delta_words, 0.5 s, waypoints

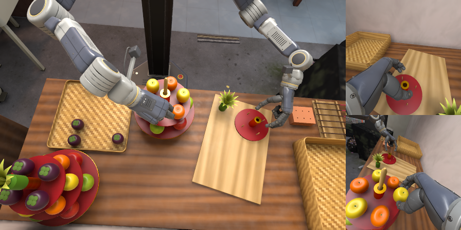R -12 573 246, 8 98 19, 92 0 -39, 37, tips 14 20 124, 24 72 126, 6 72 125, -10 43 56, -22 41 51. L 408 692 280, -57 79 -24, -38 0 93, 65, tips 15 -7 125, 24 -87 125, 7 -86 126, -10 -40 66, -22 -39 60. Base. Camera 809, 5 93 37, 100 -6 0

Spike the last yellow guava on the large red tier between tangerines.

R left 3 down 31 away 2 close 15t502522494i499487497m499489496r500500500l501499501 L right 0 open 1t500500500i500500500m500500500r500500500l500500500 B500500500
